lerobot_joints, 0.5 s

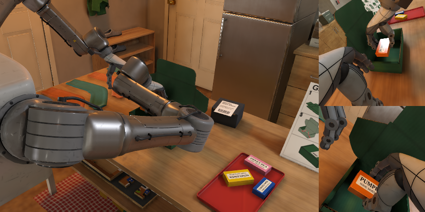R joints 65 24 -68 102 32 -92 85, 658 40 103, 0 0 -100, 100 -1 0, 45, tips 14 20 134, 25 81 135, 7 81 135, -11 81 131. L joints 110 60 -145 98 18 24 89, 639 209 144, -14 -11 -98, -58 82 0, 75, tips 11 -5 134, 25 -96 136, 6 -97 135, -12 -98 132. Torso joints 738. Base. Camera -106 -634 700, 67 55 -50, 65 -76 3
{"right_j1.pos": 64.7, "right_j2.pos": 24.0, "right_j3.pos": -68.2, "right_j4.pos": 102.0, "right_j5.pos": 31.6, "right_j6.pos": -92.0, "right_j7.pos": 84.7, "right_grip.pos": 43, "right_thumb_x.pos": 13.5, "right_thumb_y.pos": 19.7, "right_thumb_z.pos": 133.9, "right_index_x.pos": 25.3, "right_index_y.pos": 80.6, "right_index_z.pos": 135.3, "right_middle_x.pos": 7.0, "right_middle_y.pos": 80.9, "right_middle_z.pos": 135.0, "right_ring_x.pos": -11.3, "right_ring_y.pos": 80.7, "right_ring_z.pos": 131.3, "left_j1.pos": 109.6, "left_j2.pos": 60.1, "left_j3.pos": -144.8, "left_j4.pos": 98.3, "left_j5.pos": 18.1, "left_j6.pos": 23.6, "left_j7.pos": 89.1, "left_grip.pos": 73, "left_thumb_x.pos": 11.1, "left_thumb_y.pos": -4.9, "left_thumb_z.pos": 134.4, "left_index_x.pos": 25.3, "left_index_y.pos": -96.1, "left_index_z.pos": 135.7, "left_middle_x.pos": 6.2, "left_middle_y.pos": -96.8, "left_middle_z.pos": 135.1, "left_ring_x.pos": -11.7, "left_ring_y.pos": -97.6, "left_ring_z.pos": 131.8, "t1.pos": 737.8, "forward.pos": 0.0, "left.pos": 0.0, "turn_left.pos": 0.0}

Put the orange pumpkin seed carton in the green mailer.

{"right_j1.pos": 62.0, "right_j2.pos": 22.2, "right_j3.pos": -70.5, "right_j4.pos": 97.6, "right_j5.pos": 28.0, "right_j6.pos": -88.1, "right_j7.pos": 85.0, "right_grip.pos": 29, "right_thumb_x.pos": 12.5, "right_thumb_y.pos": 36.8, "right_thumb_z.pos": 130.9, "right_index_x.pos": 23.9, "right_index_y.pos": 71.4, "right_index_z.pos": 133.2, "right_middle_x.pos": 6.3, "right_middle_y.pos": 76.3, "right_middle_z.pos": 134.0, "right_ring_x.pos": -11.3, "right_ring_y.pos": 78.2, "right_ring_z.pos": 130.9, "left_j1.pos": 109.6, "left_j2.pos": 60.0, "left_j3.pos": -144.8, "left_j4.pos": 98.2, "left_j5.pos": 18.1, "left_j6.pos": 23.7, "left_j7.pos": 89.1, "left_grip.pos": 73, "left_thumb_x.pos": 11.0, "left_thumb_y.pos": -4.9, "left_thumb_z.pos": 134.4, "left_index_x.pos": 25.3, "left_index_y.pos": -96.2, "left_index_z.pos": 135.7, "left_middle_x.pos": 6.4, "left_middle_y.pos": -96.0, "left_middle_z.pos": 135.2, "left_ring_x.pos": -11.6, "left_ring_y.pos": -97.8, "left_ring_z.pos": 131.8, "t1.pos": 737.7, "forward.pos": 0.2, "left.pos": 0.0, "turn_left.pos": 0.0}
